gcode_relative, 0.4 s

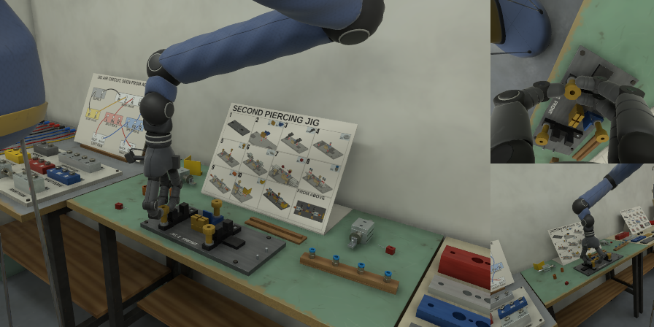R 511 -165 57, 0 -1 -100, 100 7 0, 16, tips 0 -22 158, 15 14 160, -15 18 160. Base. Camera -317 -604 521, 91 25 -34, 27 -96 2

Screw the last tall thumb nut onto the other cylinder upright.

G91 G1 X0.1 Y-0.9 Z0.0 A0.1 B0.0 C20.2 S24.4
M100 (thumb) 0.0 -8.9 1.8
M100 (index) 0.0 6.1 1.1
M100 (middle) 0.0 7.9 1.2
